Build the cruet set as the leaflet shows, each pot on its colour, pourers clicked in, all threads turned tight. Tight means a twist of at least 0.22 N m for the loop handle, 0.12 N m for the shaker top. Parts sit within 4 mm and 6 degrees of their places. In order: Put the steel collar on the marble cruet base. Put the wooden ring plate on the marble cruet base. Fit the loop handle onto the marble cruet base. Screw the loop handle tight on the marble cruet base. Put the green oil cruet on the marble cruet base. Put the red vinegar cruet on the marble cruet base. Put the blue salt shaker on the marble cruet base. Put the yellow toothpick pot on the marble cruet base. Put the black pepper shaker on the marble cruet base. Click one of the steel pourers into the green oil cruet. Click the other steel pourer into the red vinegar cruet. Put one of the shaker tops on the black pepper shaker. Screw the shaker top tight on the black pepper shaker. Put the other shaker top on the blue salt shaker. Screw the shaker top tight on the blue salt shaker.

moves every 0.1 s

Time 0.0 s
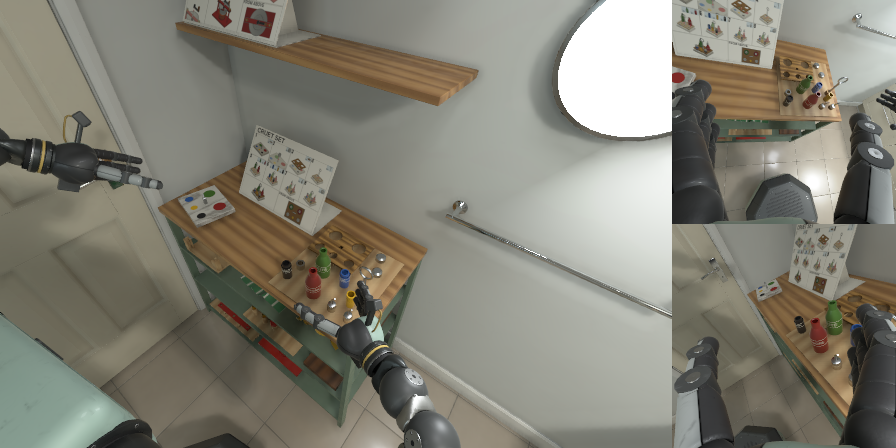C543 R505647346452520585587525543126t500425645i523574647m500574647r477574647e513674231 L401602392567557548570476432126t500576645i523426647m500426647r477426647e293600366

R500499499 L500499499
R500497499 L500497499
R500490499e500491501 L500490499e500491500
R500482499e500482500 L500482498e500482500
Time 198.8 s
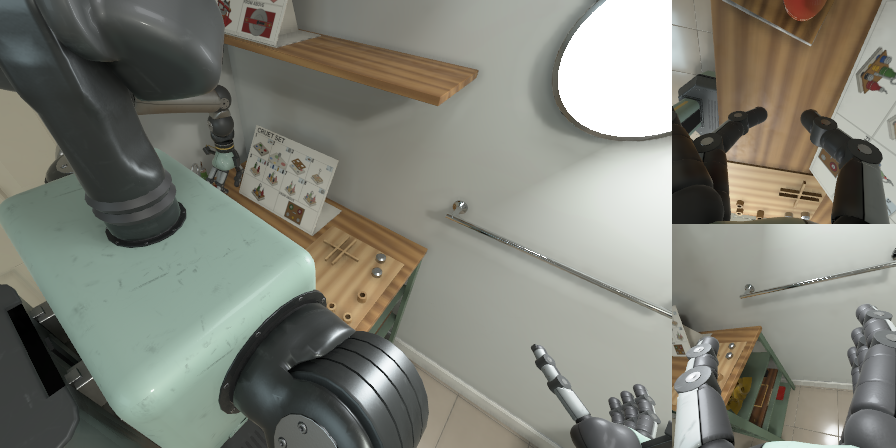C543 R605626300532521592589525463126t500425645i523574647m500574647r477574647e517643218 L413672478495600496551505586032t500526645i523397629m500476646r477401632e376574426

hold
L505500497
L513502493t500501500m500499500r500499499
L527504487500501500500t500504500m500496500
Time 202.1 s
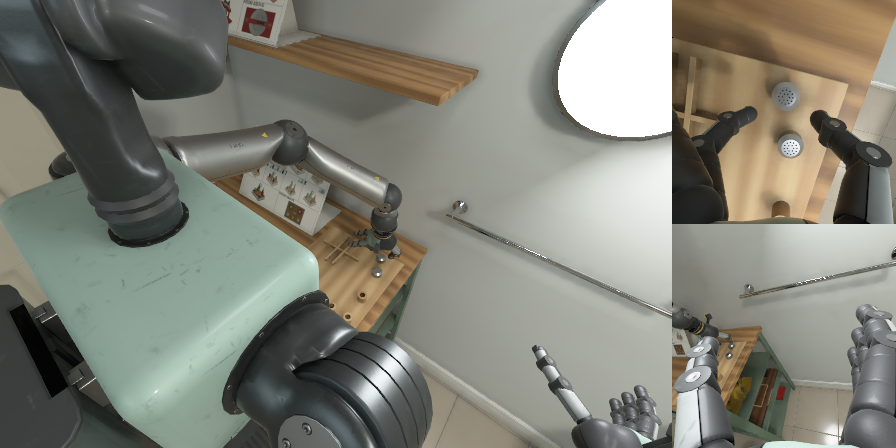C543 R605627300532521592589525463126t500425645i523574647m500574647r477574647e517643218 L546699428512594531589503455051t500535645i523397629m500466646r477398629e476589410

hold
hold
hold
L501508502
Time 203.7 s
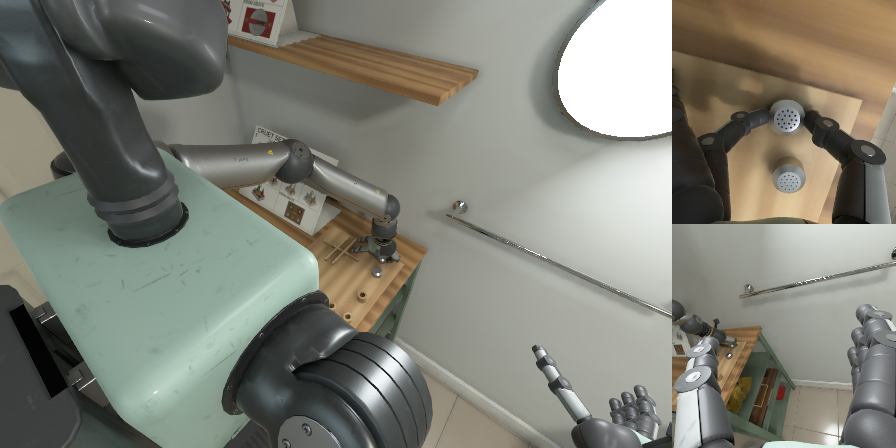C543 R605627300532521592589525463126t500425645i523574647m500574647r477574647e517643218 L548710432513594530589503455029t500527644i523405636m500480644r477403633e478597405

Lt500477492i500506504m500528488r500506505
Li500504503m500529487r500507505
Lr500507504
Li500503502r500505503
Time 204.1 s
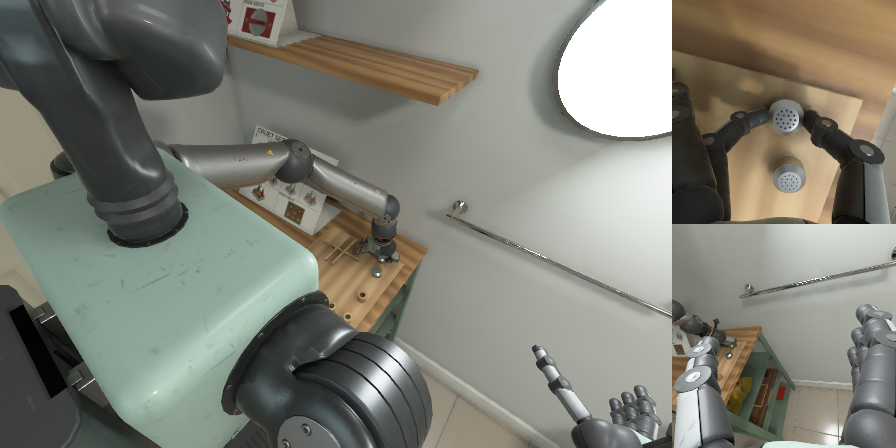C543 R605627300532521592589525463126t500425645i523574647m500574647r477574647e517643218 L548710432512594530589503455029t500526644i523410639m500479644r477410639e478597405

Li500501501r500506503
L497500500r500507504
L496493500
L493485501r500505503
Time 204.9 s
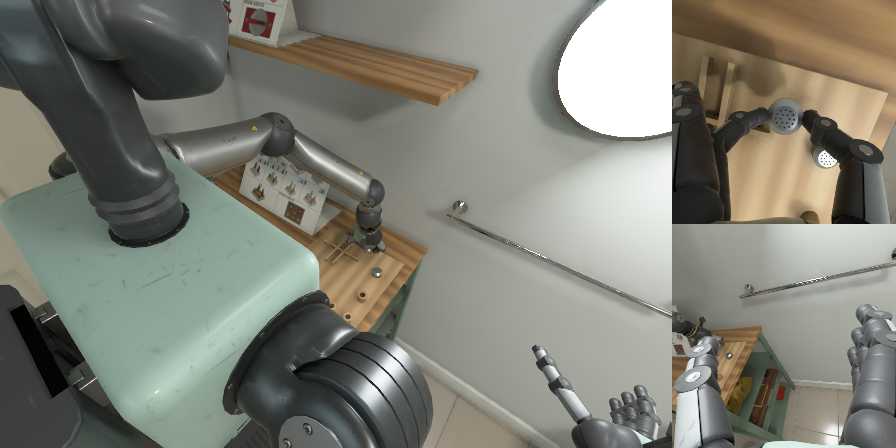C543 R605627300532521592589525463126t500425645i523574647m500574647r477574647e517643218 L532700436511594531591503458030t500526644i523416643m500478645r477421645e467588418

L439488519500490500500t500488496m500519493
L440490519499488500500t500485495i500495497m500522491
L440491519499487500500t500483494m500526489
L439492519500486500500t500481493m500528487
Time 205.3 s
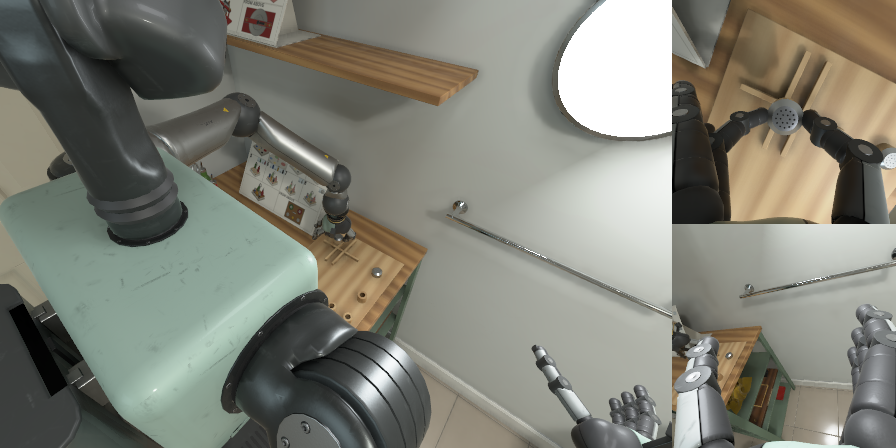C543 R605627300532521592589525463126t500425645i523574647m500574647r477574647e517643218 L506696442506594532597502475029t500525644i523413641m500479645r477421645e447582430

L438493520500485500500t500482494m500526489r500501500
L438493519500484500500t500485495m500521492
L438493519500483501500t500491498m500513496r500502500e457492510
L439492519500483501500t500490497m500515495r500501500e457490508
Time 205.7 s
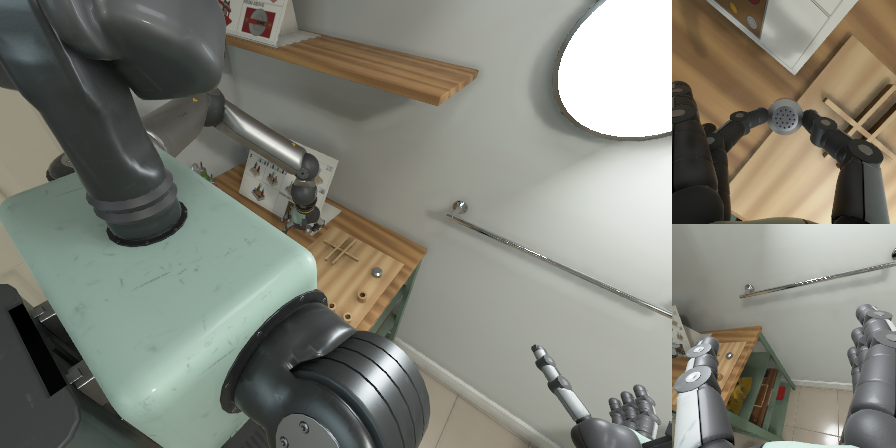C543 R605627300532521592589525463126t500425645i523574647m500574647r477574647e517643218 L479693450498594533600503500030t500526644i523411640m500478645r477423645e425579435

L440492519500483500500e453493505
L439492519500482500500t500491498m500513496r500499500
L438493519500482500500e448503497
L440493519500482500500e448505495
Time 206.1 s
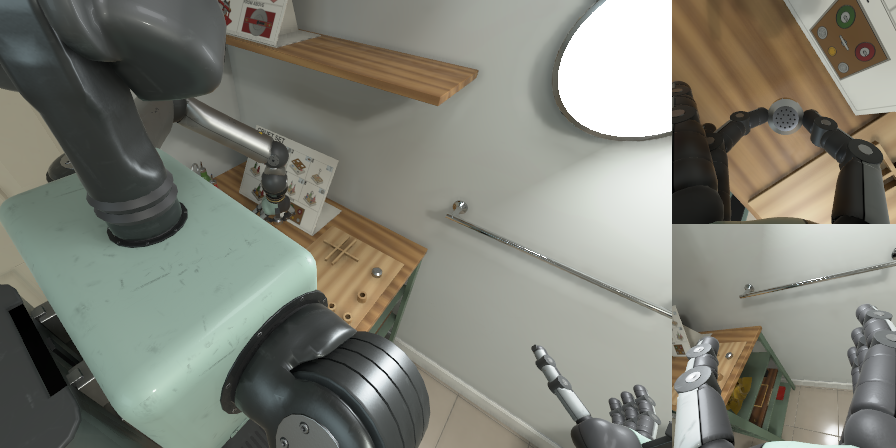C543 R605627300532521592589525463126t500425645i523574647m500574647r477574647e517643218 L452689457489594531596502526030t500526645i523411640m500478645r477422645e403578434

L439493519500482500500e453500491
L439492519500483500500
L439492519500483501500
L439493518500484501500
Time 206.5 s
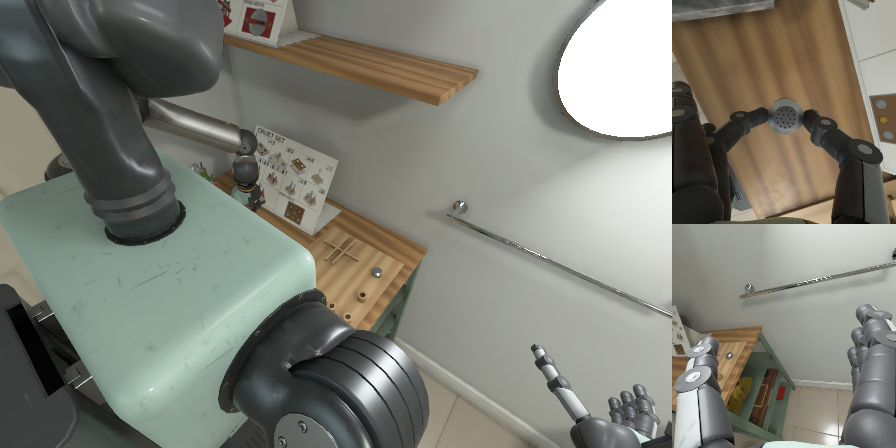C543 R605627300532521592589525463126t500425645i523574647m500574647r477574647e517643218 L425686464481594527586503550030t500526645i523411640m500478645r477422645e383577428

L439492519500485500500
L440493518500486500500
L439493519500486500500
L440494520500488500500
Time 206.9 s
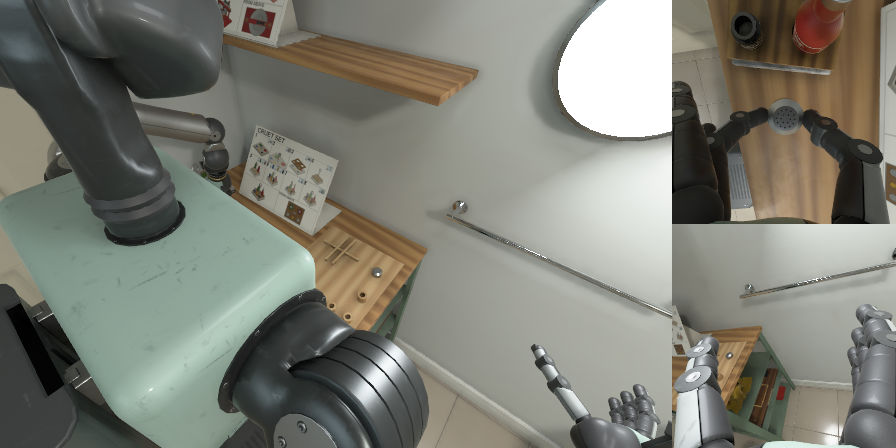C543 R605627300532521592589525463126t500425645i523574647m500574647r477574647e517643218 L398684471476595522574503567030t500526645i523411640m500478645r477422645e366577419

L444497519500491500500
L449499518501493500500
L461501515501496501500
L474503510500498501500
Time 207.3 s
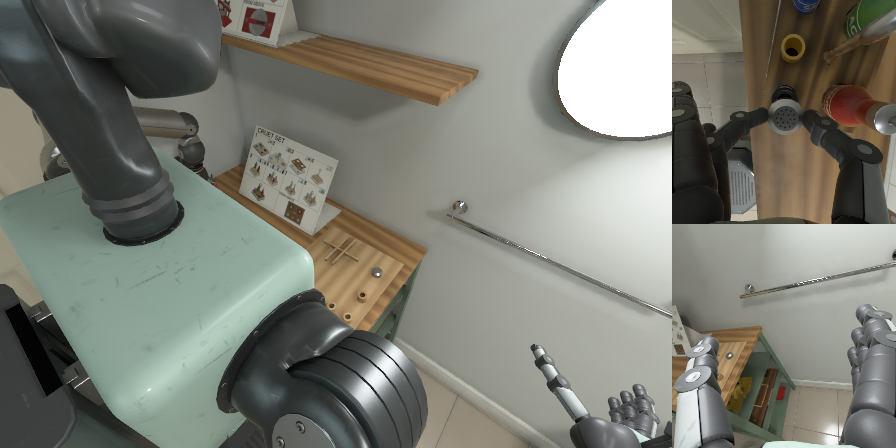C543 R604626300532521592589525463126t500425645i523574647m500574647r477574647e517643218 L378684478474594520568503573030t500526645i523411640m500478645r477422645e358578413

L489502505
hold
hold
hold
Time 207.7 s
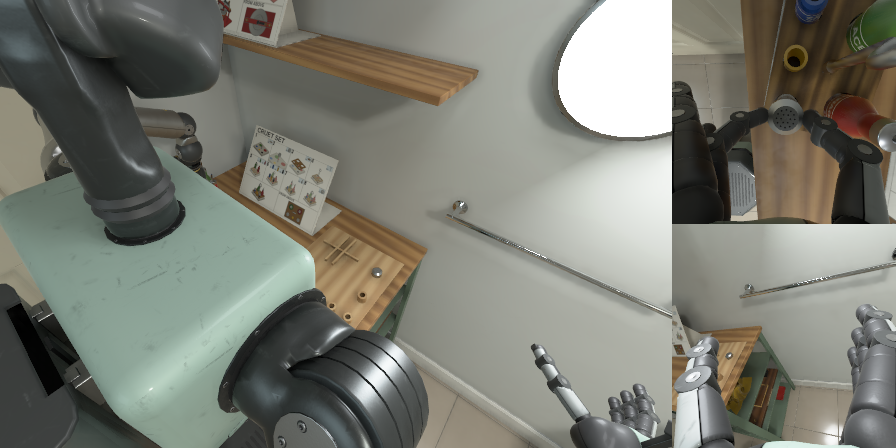C543 R605627301532521592589525463126t500425645i523574647m500574647r477574647e517643218 L376684479474594520568503574030t500526645i523411640m500478645r477422645e358578413

hold
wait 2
L501499498
hold
hold
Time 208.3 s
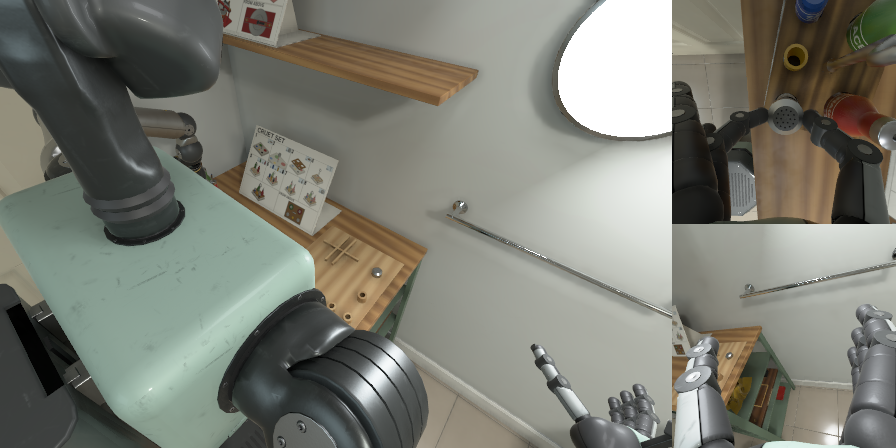C543 R605627301532521592589525463126t500425645i523574647m500574647r477574647e517643218 L377684478474594520567503574030t500526645i523411640m500478645r477422645e358578413

hold
L500500499
L501502499
L501504499501500500500
L501505500
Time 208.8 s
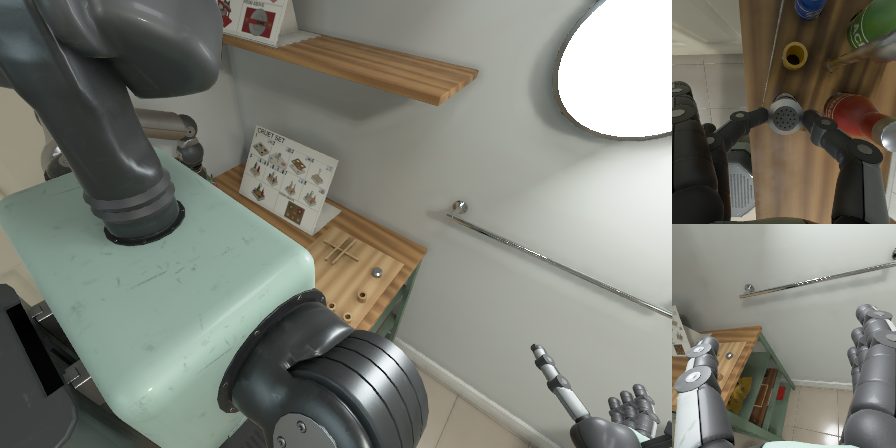C543 R605627301532521592589525463126t500425645i523574647m500574647r477574647e517643218 L377686479474594521567503574030t500526645i523411640m500478645r477422645e359579414

L501505499501500499500
L501504499
L500504499
L500504499
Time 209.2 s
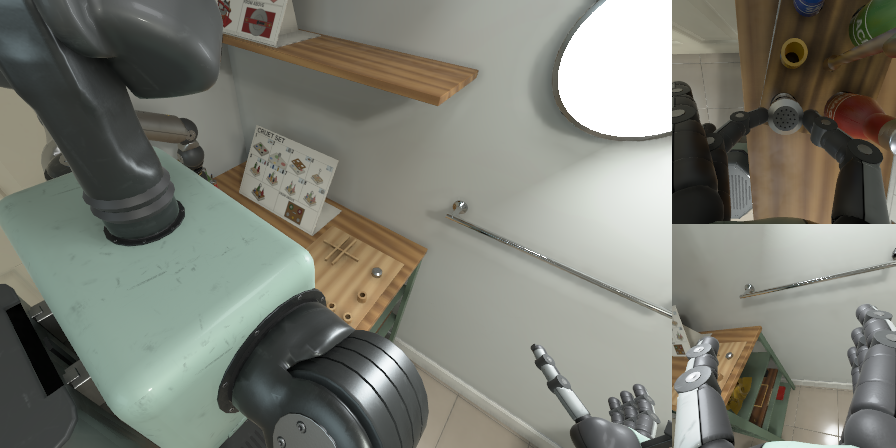C543 R605626301532521592589525463126t500425645i523574647m500574647r477574647e517643218 L377689479474594521567502574030t500526645i523411640m500478645r477422645e359579414

L500505499
L500505499
L500504499
L500503499t500490497
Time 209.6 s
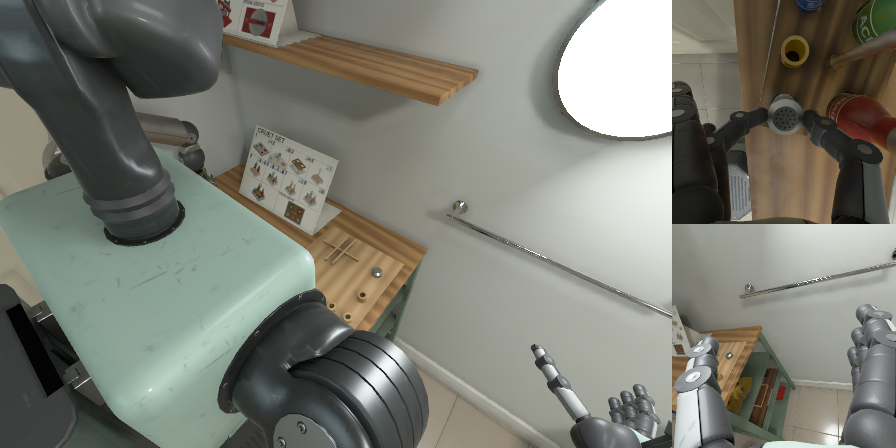C543 R605627300532521592589525463126t500425645i523574647m500574647r477574647e517643218 L377690479474594521567501574030t500526645i523411640m500478645r477422645e360579415

L500498499t500487496m500518494
L500498499
Lt500486495m500520493
hold
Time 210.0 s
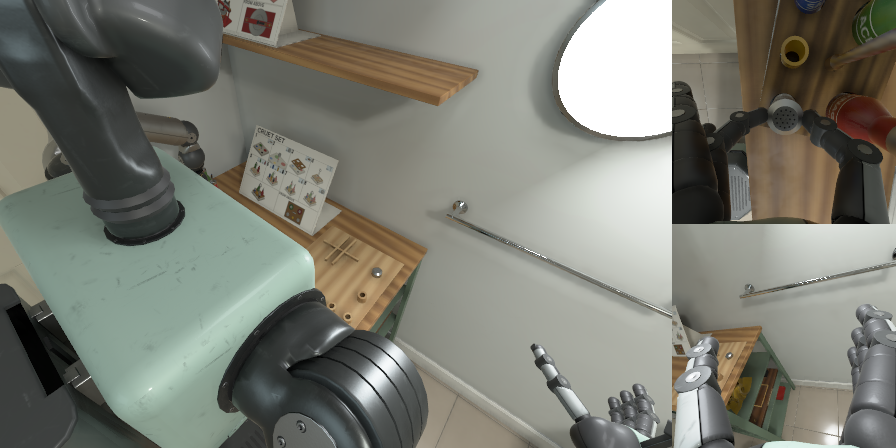C543 R605627301532521592589525463126t500425645i523574647m500574647r477574647e517643218 L377690479474594521567502574029t500525644i523411640m500478645r477422645e360579415

hold
hold
L500501499t500490498m500515496r500501500
L500502499500503500500
L499502498500517500500t500489497m500517495
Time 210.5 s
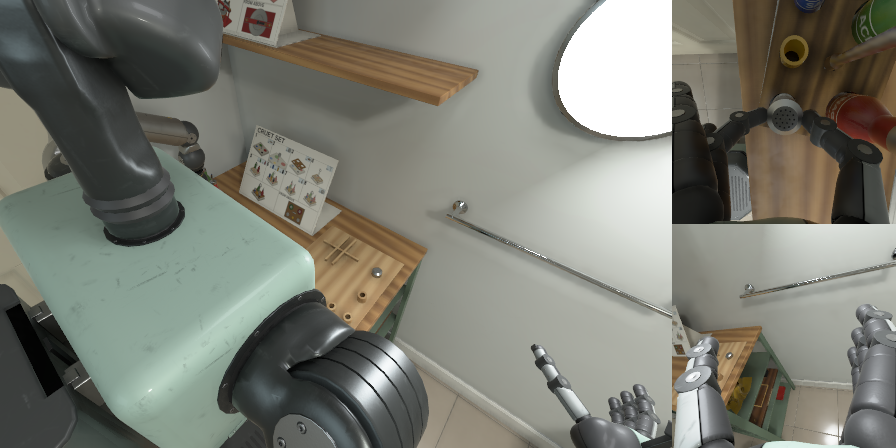C543 R605627300532521592589525463126t500425645i523574647m500574647r477574647e517643218 L377690479475594522569502573030t500525645i523411640m500478646r477423645e360579415

L498502498500531500500t500486496m500520493r500499500
L498502498500537500500t500484495m500524491
L497502498500539500500t500482494m500527489
L498502499500540500500t500480493m500530487
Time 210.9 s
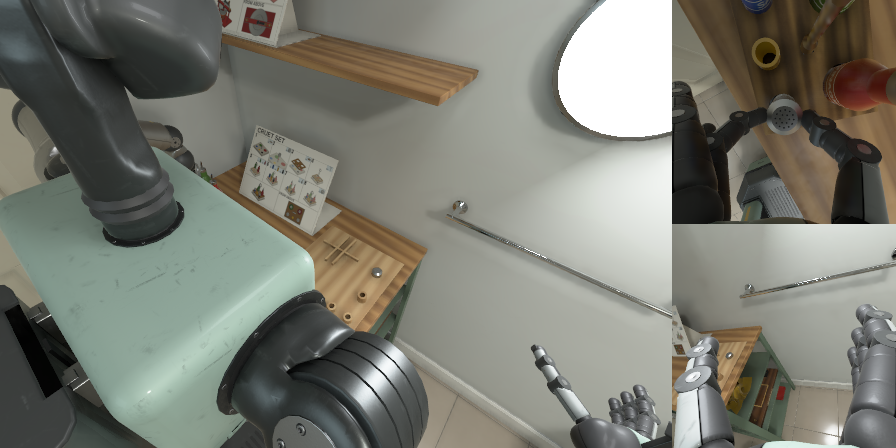C543 R605627300532521592589525463126t500425645i523574647m500574647r477574647e517643218 L377690479488594531595502530029t500525645i523411640m500478646r477422645e351579406

L498502499500537500500t500478491m500533485
L499502499500523500500
L499502499
hold
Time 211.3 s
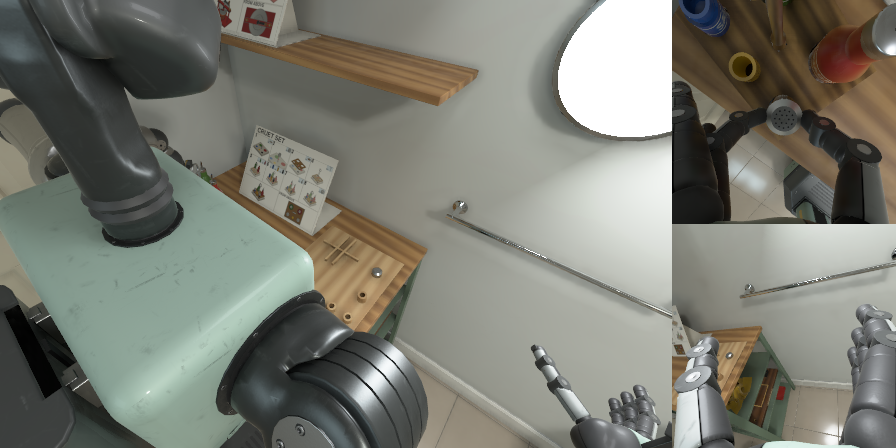C543 R605627300532521592589525463126t500425645i523574647m500574647r477574647e517643218 L377690479499594534600502496029t500524644i523411640m500478645r477422645e348579402

hold
L500499500
hold
hold
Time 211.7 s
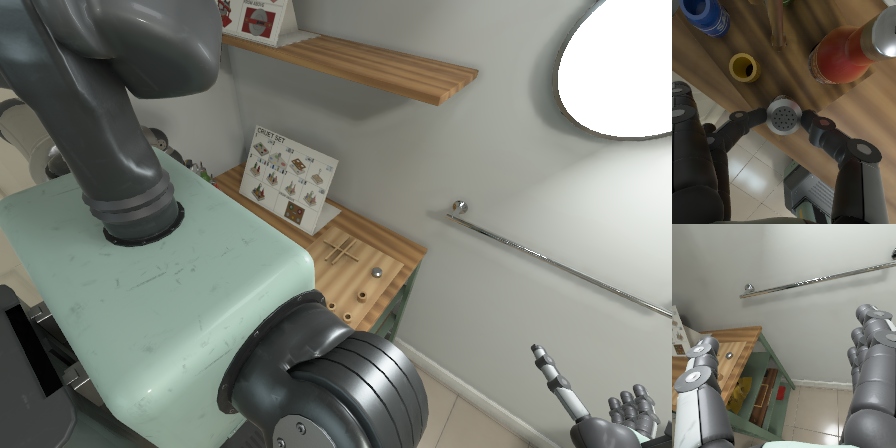C543 R605627300532521592589525463126t500425645i523574647m500574647r477574647e517643218 L377690479499594534600502496029t500524644i523411640m500478645r477422645e348579402

L500500499
L500499499
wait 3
Lt500480492m500532485
Lt500490497m500516495
Lt500501500m500501500
Lm500499500
hold
Lt500501500
Lm500499500
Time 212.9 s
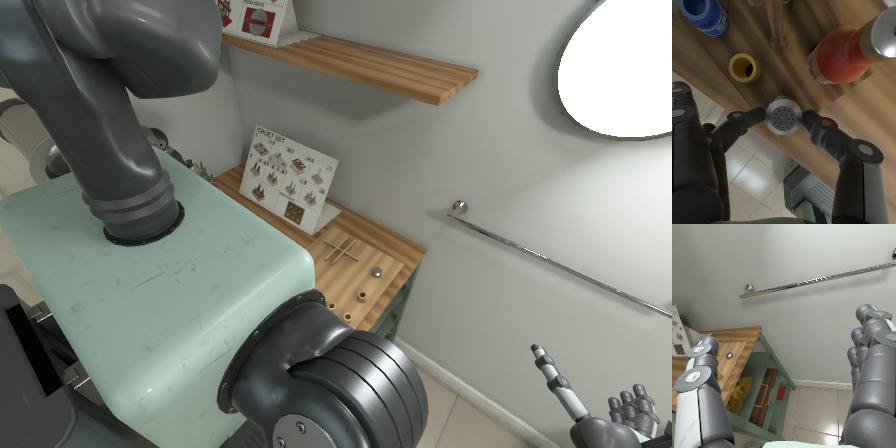C543 R605627300532521592589525463126t500425645i523574647m500574647r477574647e517643218 L377690479499594534600502496033t500526644i523411640m500475646r477422645e347579402

Lt500504500m500497500
Lt500504500
hold
Lt500501501i500492494m500499501r500484491
L500494498t500496501i500486489m500503501r500475484
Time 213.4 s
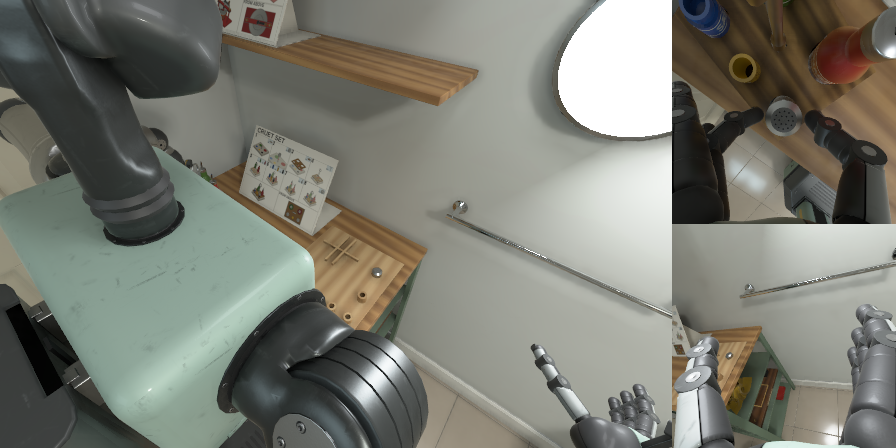C543 R605627301532521592589525463126t500425645i523574647m500574647r477574647e517643218 L377690479499594534600502496040t500530645i523410640m500472646r477420644e347579402

L500488498t500492500m500507500
L499484497500499500500t500489500m500510500
L500484495500497500500t500488500m500512500
L501488494499489499500t500497499m500504499
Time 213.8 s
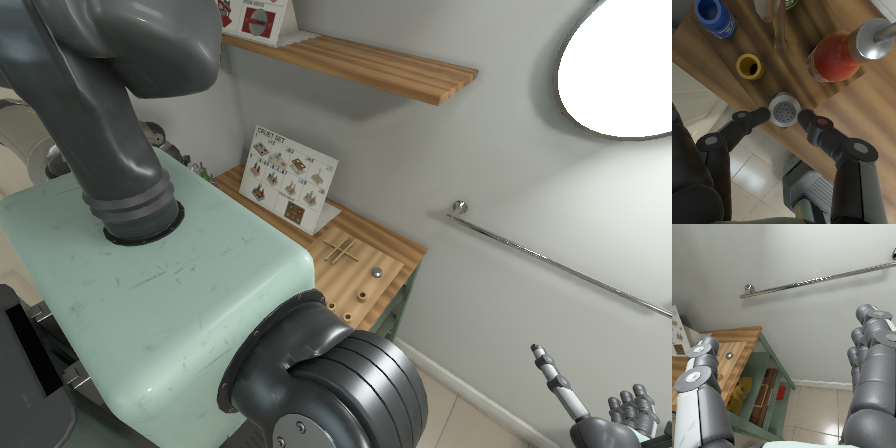C543 R605626301532521592589525463126t500425645i523574647m500574647r477574647e517643218 L377685478499594534600502498022t500521645i523398630m500481647r477399630e345578399

L501493494498479499500t500489496i500502501m500516494r500501501
L502496494497472500500t500498500i500500499m500502500r500499499
L503497494496468499500t500497501i500499499m500502501
L502496495497465499500t500502501m500496502
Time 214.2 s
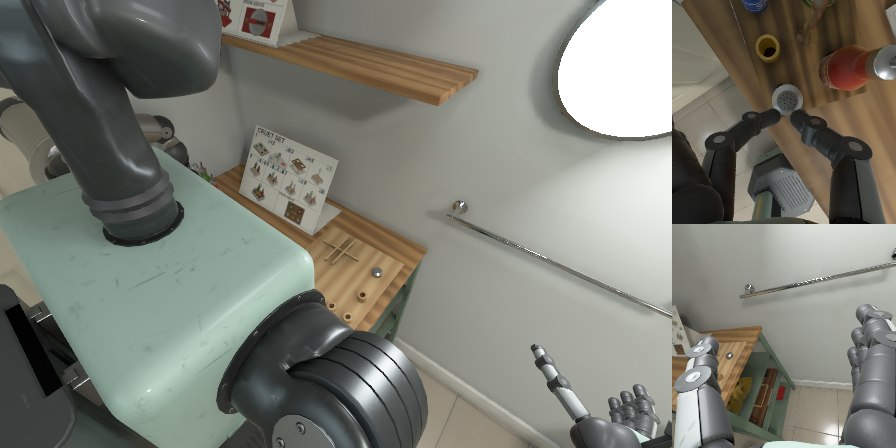C543 R605627300532521592589525463126t500425645i523574647m500574647r477574647e517643218 L377683475489596527593501536010t500515644i523399630m500488645r477399631e349578403

L501496495497463498500t500492497i500502502m500512495r500501500
L501496494497463498500t500499500i500500501m500500501r500498498
L501496494497462497500t500497499i500501501m500505499r500499499
L501497495497461497500t500492497i500504504m500510496r500500499
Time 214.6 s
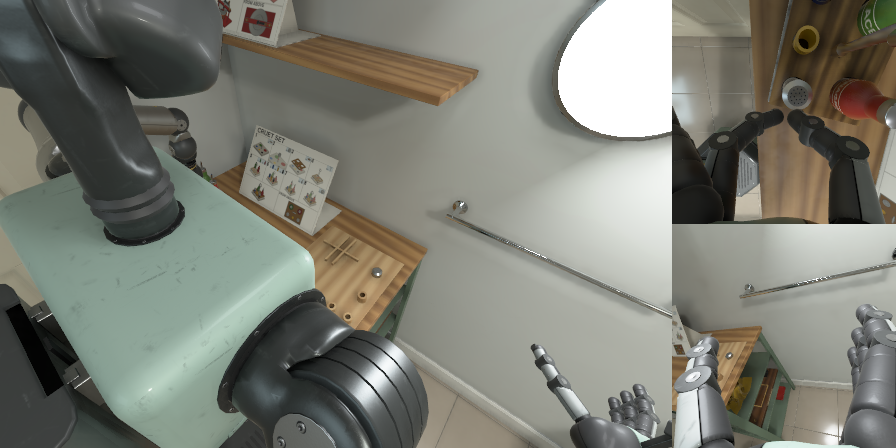C543 R605627301532521592589525463126t500425645i523574647m500574647r477574647e517643218 L378681473480597514560501580004t500513644i523398629m500491645r477401632e355578410

L500497495498460496500t500501501i500500499m500499501r500497497
L501497496499460496500i500498498m500494503
L500497496499459496500t500504502m500492503r500496497
L500497497500459496500r500496496
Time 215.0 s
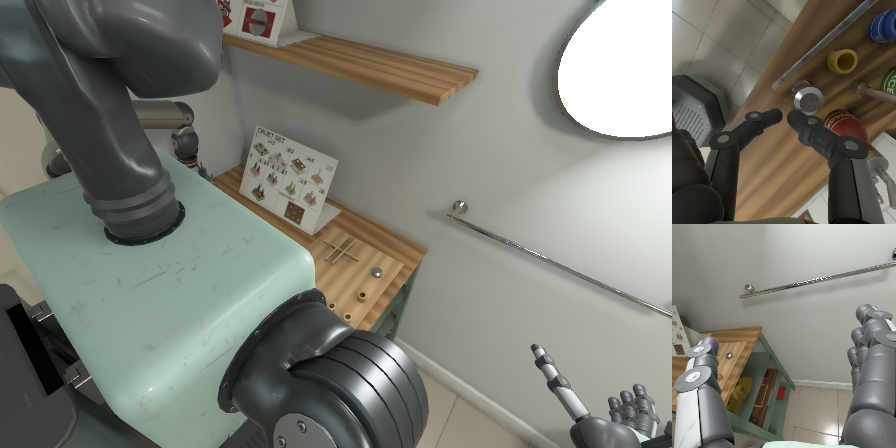C543 R605627301532521592589525463126t500425645i523574647m500574647r477574647e517643218 L378681472482598500503500600005t500513644i523398629m500490646r477402633e360579414

L499497499501460496500r500496496
L499498501501460496500r500497497
L500498502502460496500
L500498504503460496500e500498501
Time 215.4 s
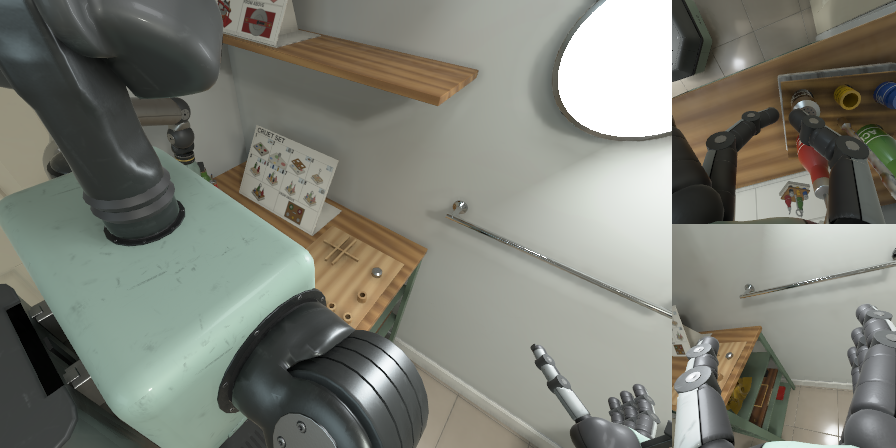C543 R605627301532521592589525463126t500425645i523574647m500574647r477574647e517643218 L378680472490599494445500584009t500514645i523397629m500488647r477398629e361579415

L499499505503459496500e499498500
L499500506503460497500e498499499
L499501506504459498500e497500498
L500500507504461498500
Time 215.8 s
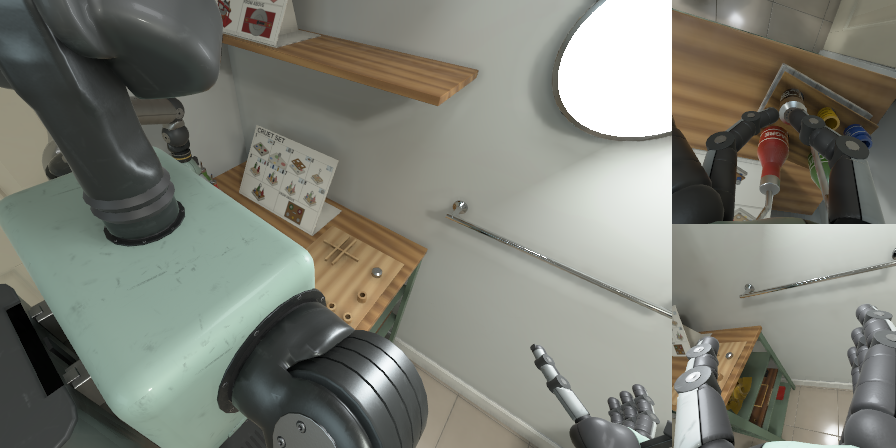C543 R605627301532521592589525463126t500425645i523574647m500574647r477574647e517643218 L378681475498600496407500537009t500514645i523397629m500488647r477398629e360579415

L499501506504462499500
L500501507503470500500
L500501507502480500500
L500501505502490500500
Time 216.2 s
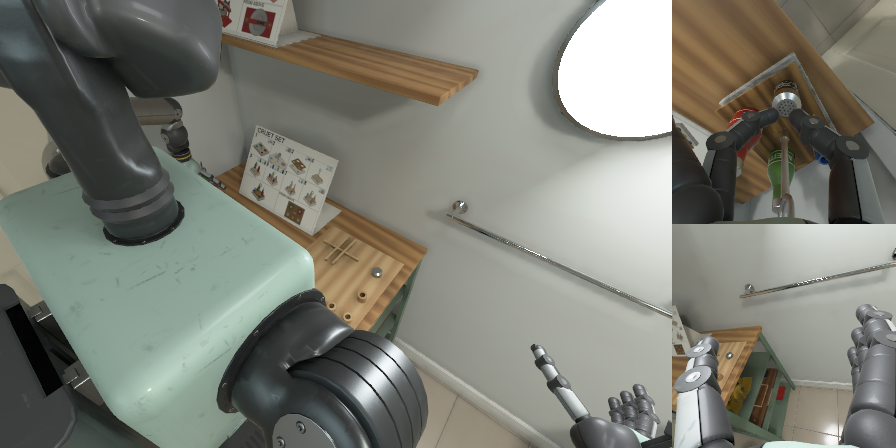C543 R605627301532521592589525463126t500425645i523574647m500574647r477574647e517643218 L378681479500600499400500492009t500514645i523397629m500488647r477398629e360579415

L500500501501496500500
hold
hold
hold
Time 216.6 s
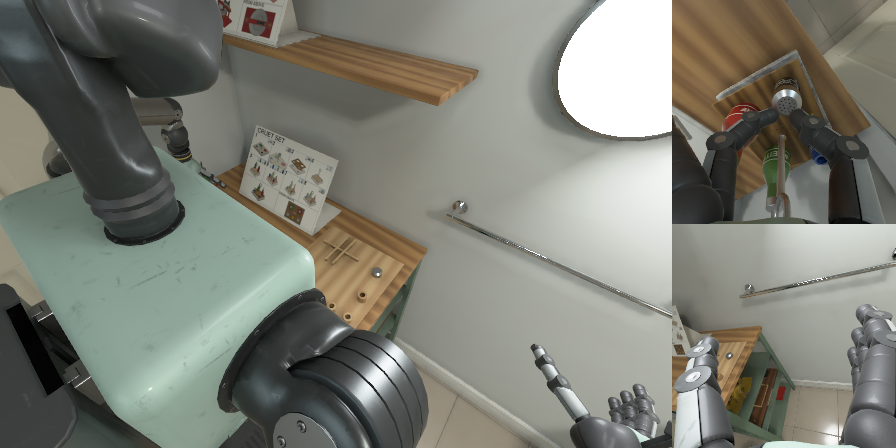C543 R605626301532521592589525463126t500425645i523574647m500574647r477574647e517643218 L378682479500600500401500489009t500514645i523397629m500488647r477398629e360579415

hold
L499504500
L498510501
L499512500
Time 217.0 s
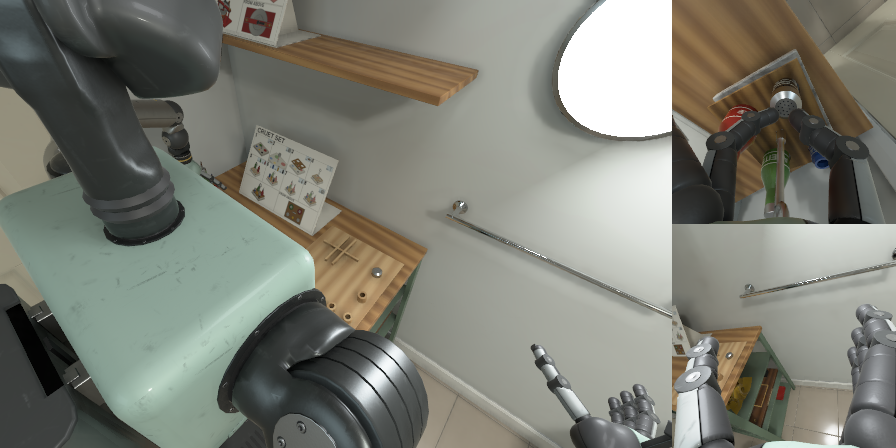C543 R605627301532521592589525463126t500425645i523574647m500574647r477574647e517643218 L377685480500600500401500489009t500514645i523397629m500488647r477398629e361580416

L500511499500504499500
L500506498500521499500
L500504498500539500500
L499504498500547500500t500499500i500501501m500504499r500500501
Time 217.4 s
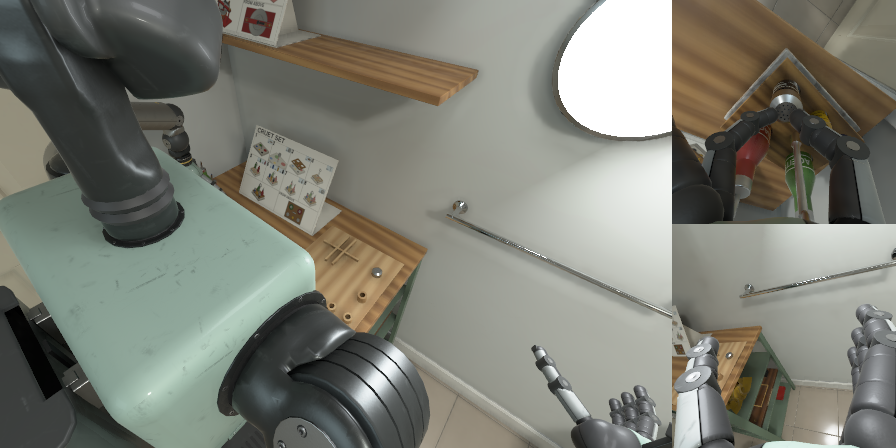C543 R605627300532521592589525463126t500425645i523574647m500574647r477574647e517643218 L377686480500600500404500527010t500514644i523397629m500487647r477398629e362580416

L499504498500550500500t500496499i500505504m500509497r500504504
L499504498500550500500i500506505r500506505
L499504499500550500500i500506505r500507506
L498504499500550500500i500506505m500508497r500505504
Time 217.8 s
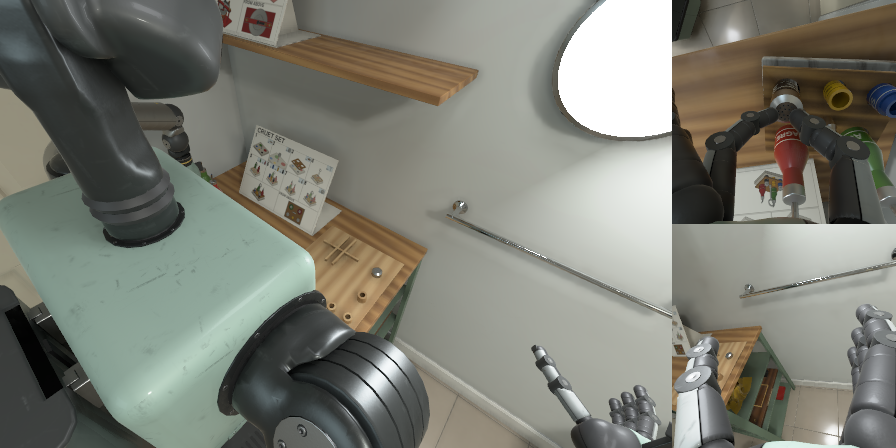C543 R605627300532521592589525463126t500425645i523574647m500574647r477574647e517643218 L377686479500600500448500585010t500514644i523403634m500487646r477403634e362580416

L498503499500546500500i500506505r500505504
L499500499500529500500i500507505
L499496499500508500500i500504503
L500495500500482500500
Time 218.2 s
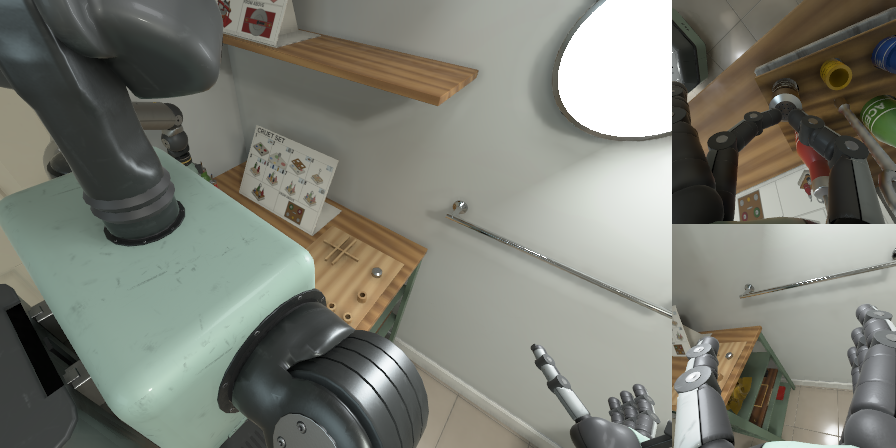C543 R605627301532521592589525463126t500425645i523574647m500574647r477574647e517643218 L377685479500600500475500597002t500512644i523409639m500492644r477407637e361580415

L500497499500461500500t500496499i500501501m500506498e500498501
L501498498500452500500t500503501i500488490m500494502r500490492
L501498499500451500500t500503501m500493503
L500499499500451500500
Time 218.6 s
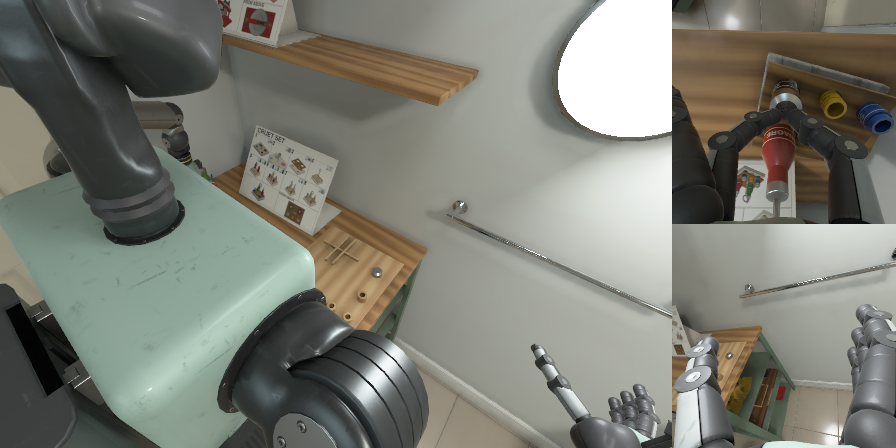C543 R605626300532521592589525463126t500425645i523574647m500574647r477574647e517643218 L377685479500600500418500557006t500513644i523403634m500489646r477400632e361580415

L501499500500450499500
L500499500500450499500i500497498
L500500500500454500500
L500503499500472500500i500496496
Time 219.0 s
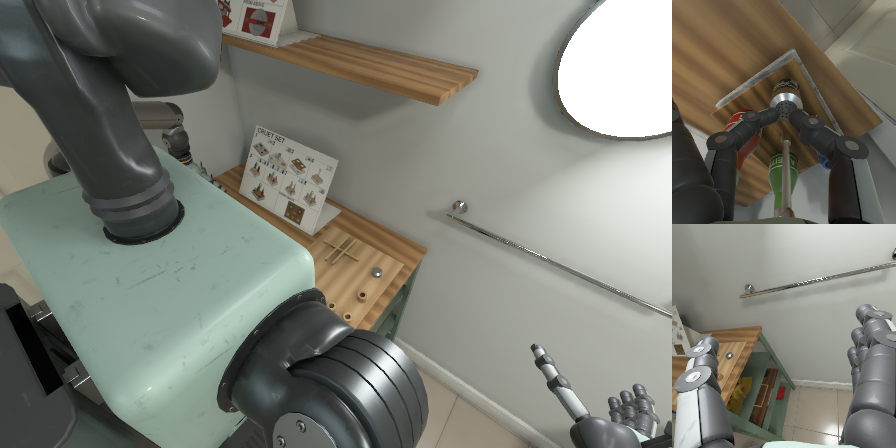C543 R605626301532521592589525463126t500425645i523574647m500574647r477574647e517643218 L377686480500600500400500493008t500514645i523400632m500488647r477399630e361580416

L500506499500493500500i500497497
L500505499500519500500
L500504498500539500500e501497502
L500504498500549500500
